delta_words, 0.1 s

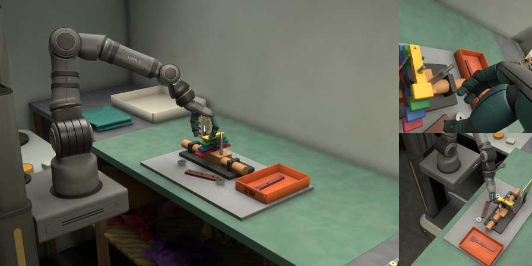R 8 567 1540, 0 100 0, 97 0 -23, 34, tips 13 16 104, 20 63 105, 5 62 105. Base. Camera 711, 0 34 94, 100 1 0

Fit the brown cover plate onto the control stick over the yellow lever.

R left 4 down 25 near 14 ccw 23 close 1t500500500i500501500m500500500 B500500500
